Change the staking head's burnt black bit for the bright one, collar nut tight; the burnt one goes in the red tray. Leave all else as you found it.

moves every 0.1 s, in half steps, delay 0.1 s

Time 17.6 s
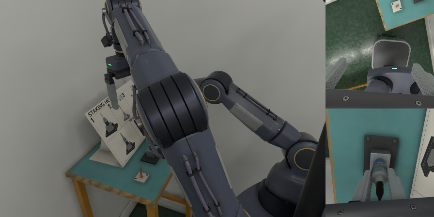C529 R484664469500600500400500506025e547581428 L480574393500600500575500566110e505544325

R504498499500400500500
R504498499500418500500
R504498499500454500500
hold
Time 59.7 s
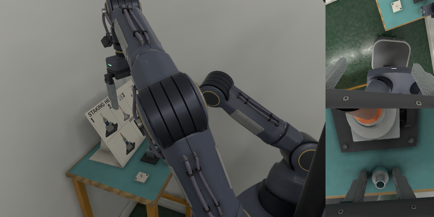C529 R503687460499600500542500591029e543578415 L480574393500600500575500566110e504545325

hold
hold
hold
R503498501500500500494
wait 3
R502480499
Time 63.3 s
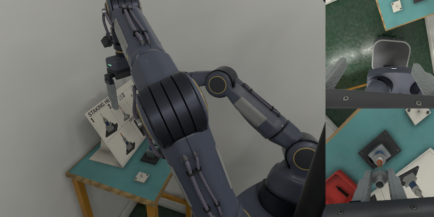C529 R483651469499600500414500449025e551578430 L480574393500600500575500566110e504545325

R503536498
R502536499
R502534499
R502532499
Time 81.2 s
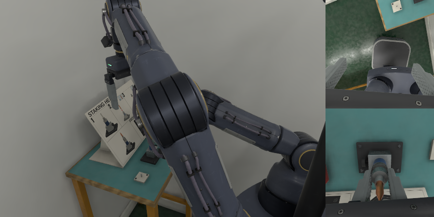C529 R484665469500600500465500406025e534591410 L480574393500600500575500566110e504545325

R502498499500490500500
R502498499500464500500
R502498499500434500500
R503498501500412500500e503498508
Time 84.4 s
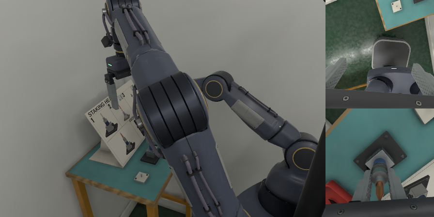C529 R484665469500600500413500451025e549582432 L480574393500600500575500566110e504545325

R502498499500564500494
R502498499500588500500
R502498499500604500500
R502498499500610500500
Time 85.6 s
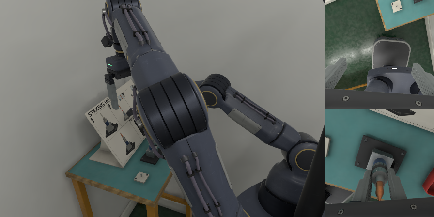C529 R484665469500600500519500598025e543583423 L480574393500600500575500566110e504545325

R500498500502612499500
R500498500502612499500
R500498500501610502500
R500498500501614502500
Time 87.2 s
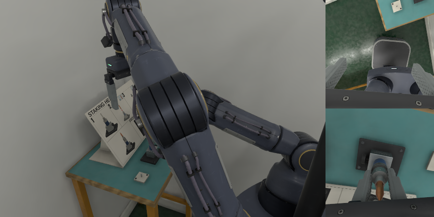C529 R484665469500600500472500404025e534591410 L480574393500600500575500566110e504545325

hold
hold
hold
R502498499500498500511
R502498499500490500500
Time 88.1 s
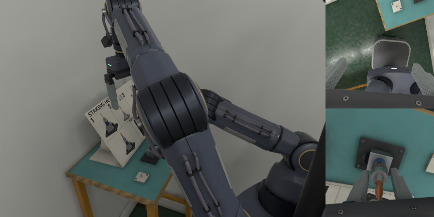C529 R483665469500600500509500400036e535590412 L480574393500600500575500566110e504545325

R503498501500390500500e506496508
R503498501500390500500
R502500499500390500500
R503498501500390500500
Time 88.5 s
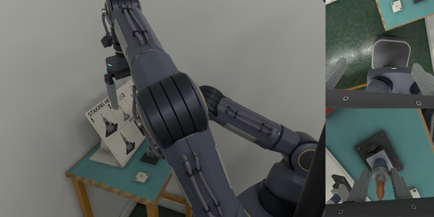C529 R483665469500600500579500439036e536588414 L480574393500600500575500566110e504545325

R504498499500388500500
R502498499500390500500
R502498499500390500500e508496512
R503498501500388500500
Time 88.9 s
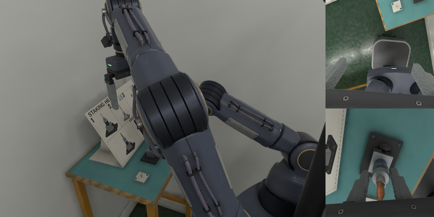C529 R483665469500600500598500518036e539586417 L480574393500600500575500566110e504545325

R503500498500390500500
R502498499500388500500
R502498499500388500500
R503498501500390500500
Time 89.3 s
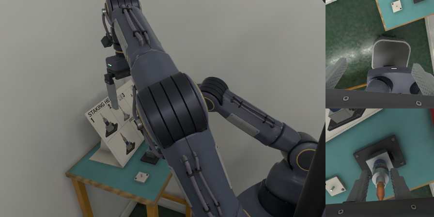C529 R483665469500600500553500585036e541584421 L480574393500600500575500566110e504545325

R503498498500390500500e506498515
R502498499500390500500
R502498499500388500500
R503498501500390500500
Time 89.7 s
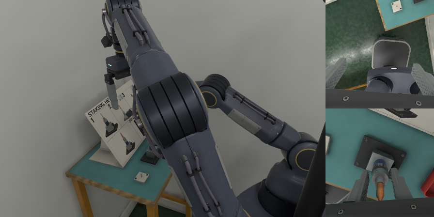C529 R483665469500600500474500597036e544583424 L480574393500600500575500566110e504545325

R503498501500390500500
R502498499500392500500
R502498499500402500500e505502511
R502498499500422500500
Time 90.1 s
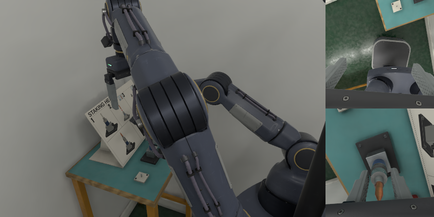C529 R483665469500600500413500549036e546582428 L480574393500600500575500566110e504545325

R502500499500456500500
R502500499500486500500
R504498499500498500500
R503498498500500500481
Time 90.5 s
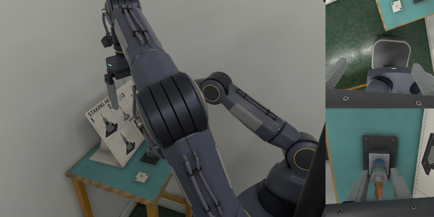C529 R483665469500600500405500531036e546582428 L480574393500600500575500566110e504545325

hold
hold
hold
hold
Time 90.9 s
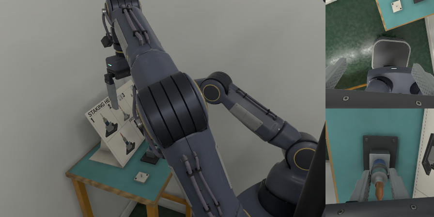C529 R484665469500600500405500531025e546582428 L480574393500600500575500566110e504545325

hold
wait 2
R500498500501532502490
R500498500501566502500
R500498500501590502500
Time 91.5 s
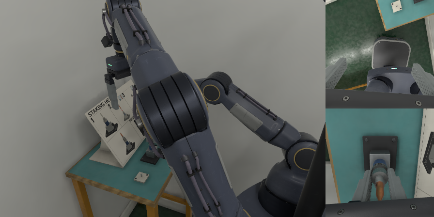C529 R484665469500600500411500546025e546582427 L480574393500600500575500566110e504545325

R500498500501604502500
R500498500501608502500
R500498500501612502500
R500498500501612502500e481508476
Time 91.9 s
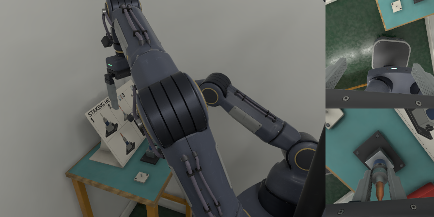C529 R484665469500600500467500595025e544583425 L480574393500600500575500566110e504545325

R500498500502612499500
R500498500502610499500
R502498499503610501500
R502498499503612501500
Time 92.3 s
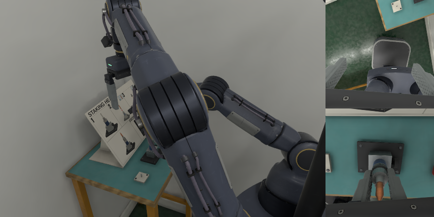C529 R484665469500600499548500588025e541584420 L480574393500600500575500566110e504545325

R502498499500610500500
R502498499500596500500
R502498499500584500500
R500498500500574500500
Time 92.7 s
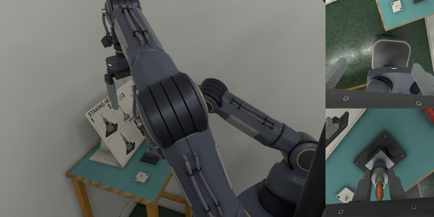C529 R484665469500600500595500530025e539585418 L480574393500600500575500566110e504545325

R500498500502568499500e489512488
R500498500502566499500
R500498500500566500500
R500498500500566500500
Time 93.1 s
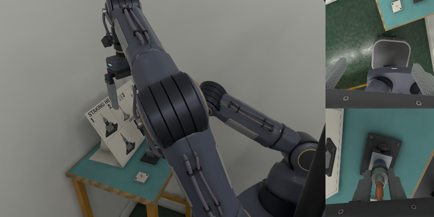C529 R484665469500600500598500479025e538587415 L480574393500600500575500566110e504545325

R500498500500568500500
R500498500500566500500
R500498500500568500500
R500498500500568500500e490514490
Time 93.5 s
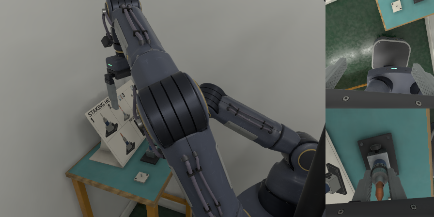C529 R484665469500600500576500435025e537588414 L480574393500600500575500566110e504545325

R502498499500494500500
hold
hold
hold
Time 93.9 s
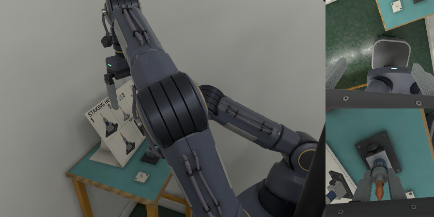C529 R483665469500600500573500432025e536588413 L480574393500600500575500566110e504544325

hold
R504498502500520500500
R504498502500544500500
R503498501500554500500
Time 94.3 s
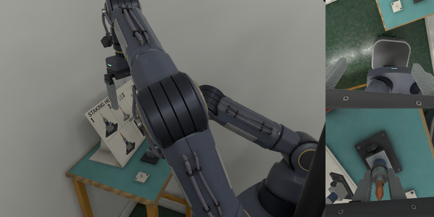C529 R484665469500600500563500422025e536588413 L480574393500600500575500566110e504544325

R503498501500558500500
R502498499500558500500
R502498499500556500500
R502498499500550500500
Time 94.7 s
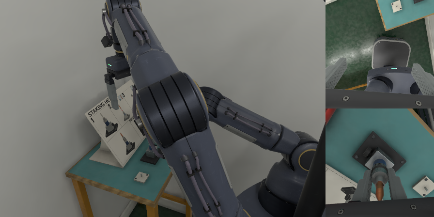C529 R484665469500600500527500404025e535589412 L480574393500600500575500566110e504544325

R503498501500540500500
R503498501500526500500
hold
hold
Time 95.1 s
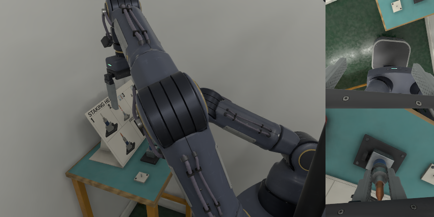C529 R484665469500600499509499400025e535590412 L480574393500600500575500566110e504544325

R503498501501502502525
hold
hold
R502498499500502500500
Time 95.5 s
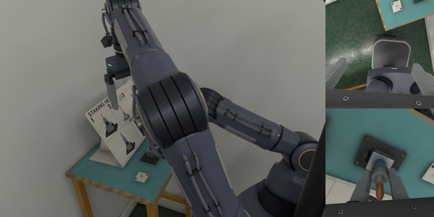C529 R484665469499600500508500400043e535589412 L480574393500600500575500566110e504544325

hold
hold
R503496501
R503482501
R503464501
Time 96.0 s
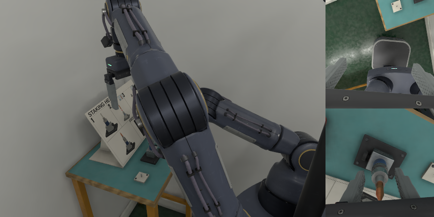C529 R484665469500600500508500400050e535589412 L480574393500600500575500566110e504544325

R502438499
R503420498
R505408497
R508404497
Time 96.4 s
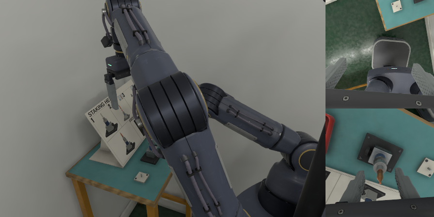C529 R484651469500600500508500400050e538583412 L480574393500600500575500566110e504544325

R513410494
R519418492
R519436492
R514458495
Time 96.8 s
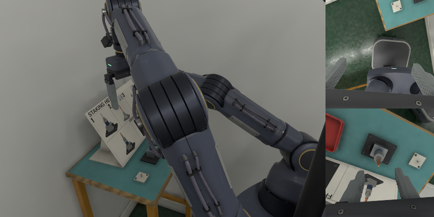C529 R486632468499600500508500400050e542577412 L480574393500600500575500566110e504544325

R508478497
hold
hold
hold
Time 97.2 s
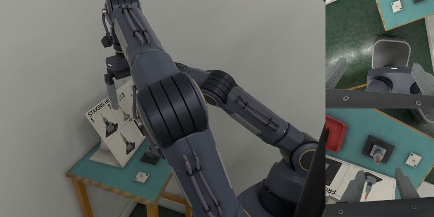C529 R487628467500600500508500400050e543576412 L480574393500600500575500566110e504544325

hold
hold
hold
hold
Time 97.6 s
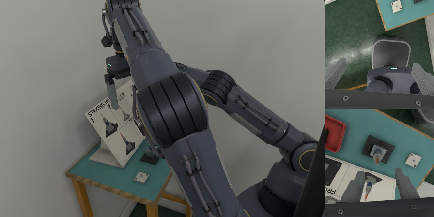C529 R487628467500600500508500400050e543576412 L480574393500600500575500566110e504544325

hold
hold
hold
hold
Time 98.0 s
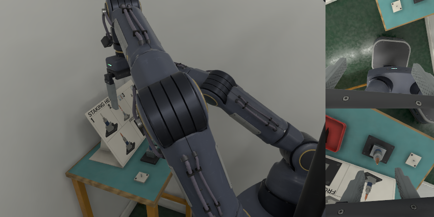C529 R487628467500600500508500400050e543576412 L480574393500600500575500566110e504544325

done
